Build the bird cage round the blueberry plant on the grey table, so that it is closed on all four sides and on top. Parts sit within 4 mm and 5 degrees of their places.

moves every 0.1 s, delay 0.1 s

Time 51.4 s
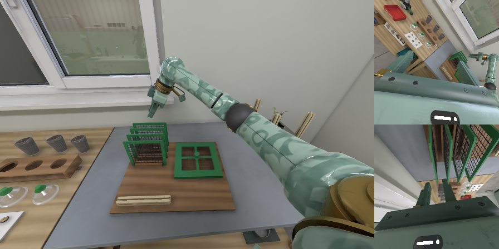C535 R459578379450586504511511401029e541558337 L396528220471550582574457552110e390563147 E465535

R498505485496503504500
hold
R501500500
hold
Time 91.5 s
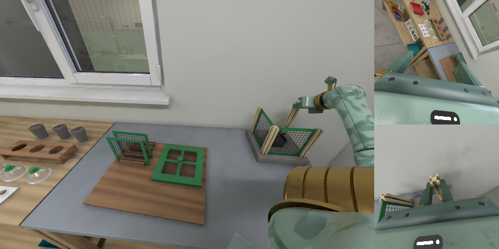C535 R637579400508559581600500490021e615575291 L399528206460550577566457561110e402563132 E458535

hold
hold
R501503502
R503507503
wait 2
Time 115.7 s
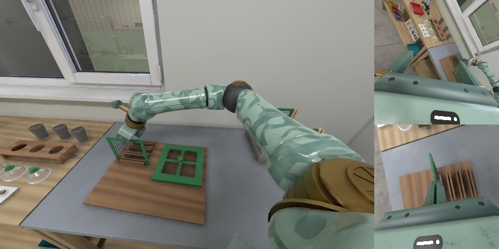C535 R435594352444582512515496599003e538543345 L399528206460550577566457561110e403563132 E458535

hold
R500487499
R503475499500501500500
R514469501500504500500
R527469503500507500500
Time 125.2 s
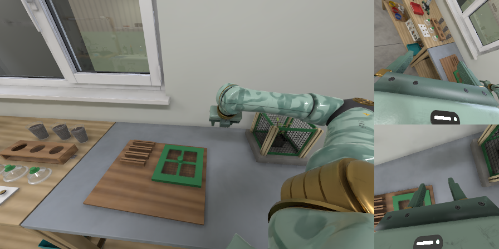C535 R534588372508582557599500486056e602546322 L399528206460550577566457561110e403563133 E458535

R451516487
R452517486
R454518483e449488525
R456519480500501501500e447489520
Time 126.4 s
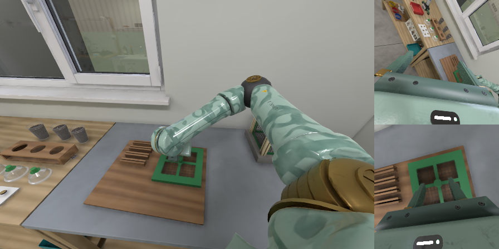C535 R492609351509582557599500484056e550539345 L398529207460550577566457561110e403564133 E458535

R500509504
R501519507
R501524507
R501524506
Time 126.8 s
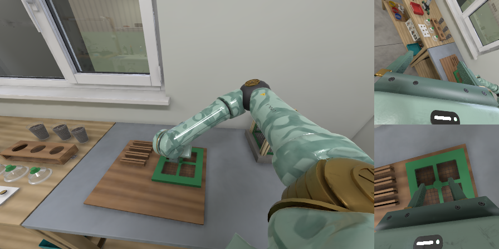C535 R492614353509582557599500484056e550542345 L398529207460550577566457561110e403564133 E458535

R501521504
R501517501
R500510500
hold
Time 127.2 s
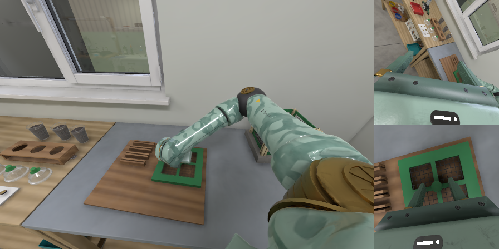C535 R492623354509582557599500484056e549548345 L398529207460550577566457561110e403564133 E458535

hold
R501499500500500500460
R501499500500500500460
R500500499500500500460
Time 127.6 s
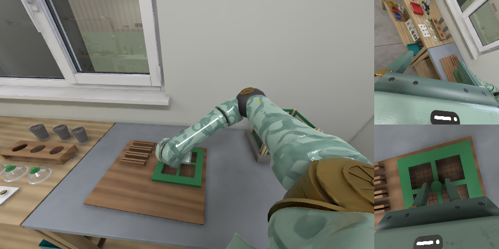C535 R492623354509582557599500485027e549548345 L398529207460550577566457561110e403564133 E458535

hold
hold
R501500500
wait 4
R501488500
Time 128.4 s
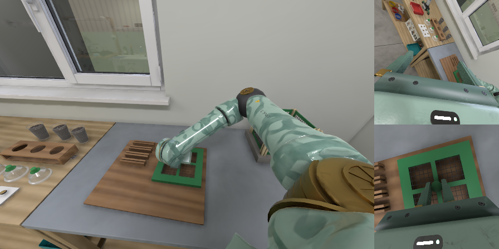C535 R492623354509582557599500485025e549548346 L398529207460550577566457561110e403564133 E458535

R503475501
R513466503
R524462505
R533463508501499500500
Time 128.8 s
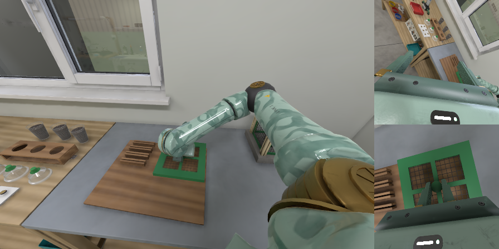C535 R495614355509582556599500485025e555543345 L398529207460550577566457561110e403564133 E458535

R540466509
R543468510500500500500
R544469511500500500500
R545471511
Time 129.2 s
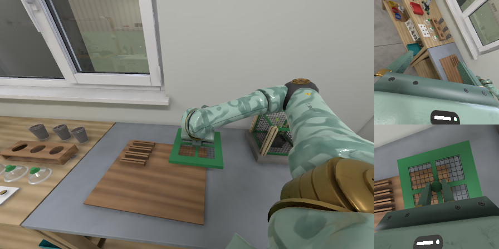C535 R511599358508582557599501486025e577540339 L398529207461550577566457561110e403564133 E458535

R546471510
R546471511
R546472512501499500500e538521464
R547473512e532524464
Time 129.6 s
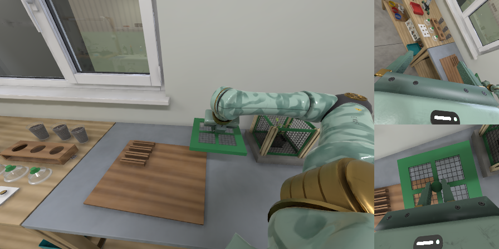C535 R534584364507582557599501487025e599544325 L398529207460550577566457561110e403564133 E458535

R548474512e525524467
R548474511500500499500e518521472
R548475511e513519476
R548477512
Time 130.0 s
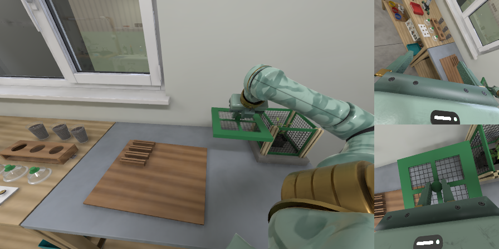C535 R555572368507582557599500488025e611554310 L399528206460550577566457561110e402563133 E458535

R549478512501500500500
R551479512e505514485
R551481512e501513492
R551483513500500499500
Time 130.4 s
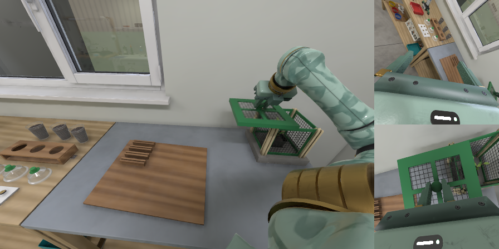C535 R577563373506582557599501489025e615561302 L399528206460550577566457561110e403563133 E458535

R551485513
R553490512501500500500e498509498
R553497512e498510498
R549511512501500499500e500509494
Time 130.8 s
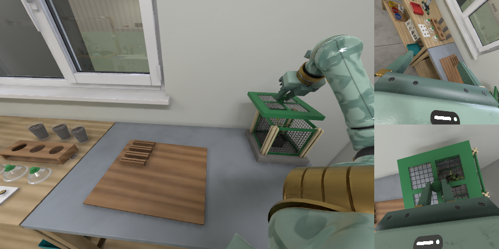C535 R599559379505582557599501490025e615565300 L398528206460549577566457561110e402563133 E458535

R542523511e498516493
R527528507501500499500e498517491
R512528503e502511486
R504517500
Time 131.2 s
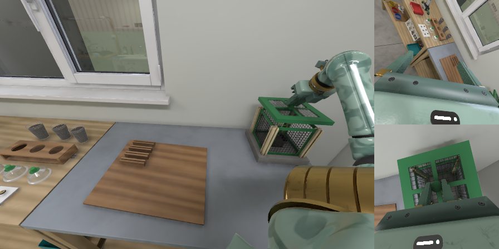C535 R614569382505582557600501490025e614571297 L399528206460550577566457561110e402563132 E458535

R501505500
R500500500
hold
R500500500
R499506500499500500500
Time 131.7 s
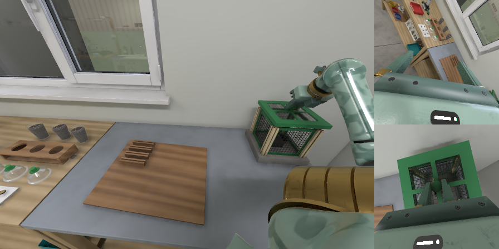C535 R615572382506582557600500490025e615572294 L399528206460550577566457561110e403563132 E458535

R499513501
R500515501
R500514500
R500508499
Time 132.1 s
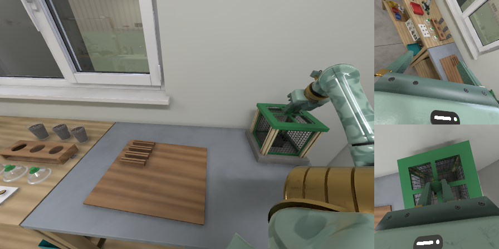C535 R615577383506582557600500490025e614574293 L399528206460550577566457561110e403563132 E458535

hold
hold
hold
R500500500500500500527
hold
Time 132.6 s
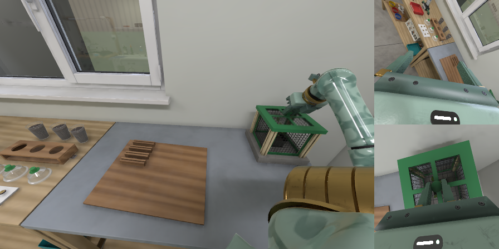C535 R615579383506582557600500490025e614575292 L399528206460550577566457561110e403563133 E458535

hold
hold
hold
hold
R500488499e500495505
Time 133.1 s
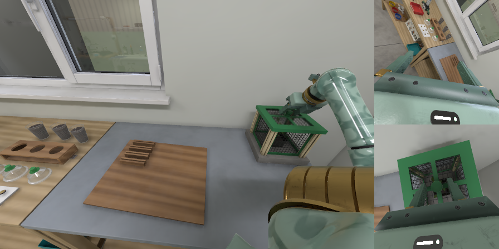C535 R615579383506582557600500490052e614575292 L399528206460550577566457561110e403563133 E458535

R498475496e502489507
R491469484e505488500
R483470472e508487491
R479472465e510487484
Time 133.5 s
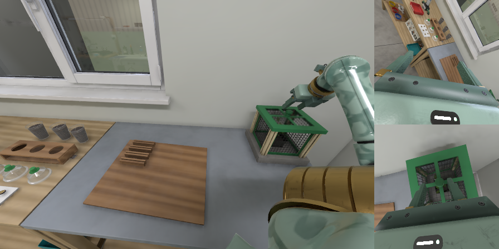C535 R613570380506582557600500490052e615571293 L399528206460550577566457561110e403563132 E458535

R477476461499500500500e511484481
R476478460e511481480
R477478462e511479479
R481482468e509480483
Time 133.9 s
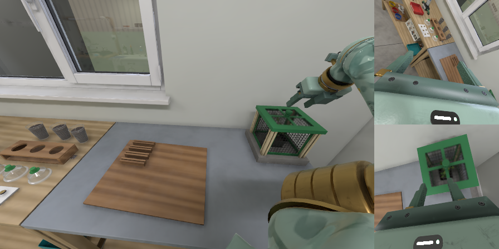C535 R602558362506582557599499490052e620565285 L398528206460550577566457561110e403563132 E458535

R485487476e505483487
R492493487
hold
hold
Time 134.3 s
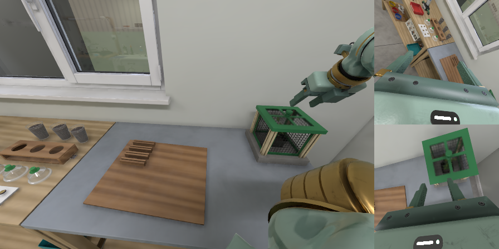C535 R597553353506582557599499490052e623558279 L399528206460550577566457561110e403563133 E458535

hold
hold
hold
hold
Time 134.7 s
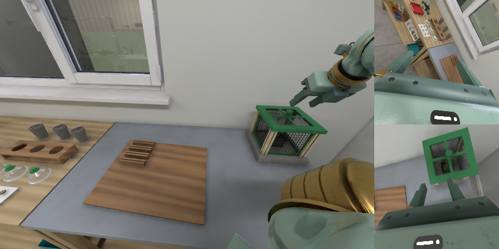C535 R597553353506582556600500490052e623558279 L399528206460550577566457561110e403563133 E458535

hold
hold
hold
hold
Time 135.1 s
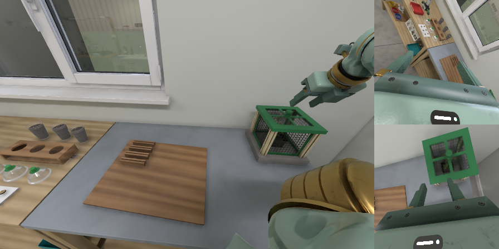C535 R597553353506582556600500490052e623558279 L399528206460550577566457561110e403563133 E458535

done
